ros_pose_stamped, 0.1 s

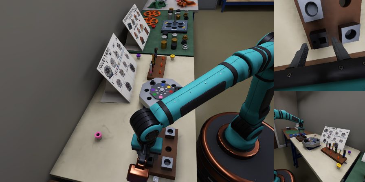R 620 403 900, 0 -1 -100, -100 3 0, 58. Camera 557 710 1573, 19 -70 -69, -98 -19 -7
pose: {position: {x: 0.6197, y: 0.4032, z: 0.9002}, orientation: {x: 0.695, y: -0.719, z: 0.003, w: 0.006}}
gripper: {position: 0.0578}

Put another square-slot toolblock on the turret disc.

pose: {position: {x: 0.6202, y: 0.4061, z: 0.8937}, orientation: {x: 0.695, y: -0.719, z: 0.002, w: 0.002}}
